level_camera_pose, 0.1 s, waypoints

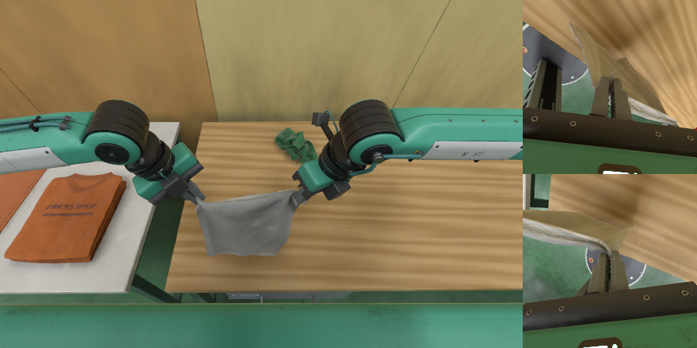R 89 422 265, -31 95 8, 85 24 48, 4. L -140 422 266, 31 95 8, 77 -30 56, 4. Base. Head 0 52. Camera 1576, 0 79 61, 100 0 0
R522605316469595508585524548004 L465606316531595508577470556004 B500500500 E500500

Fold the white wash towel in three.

R522606316470595507585524547000 L465606316531595507577471556000
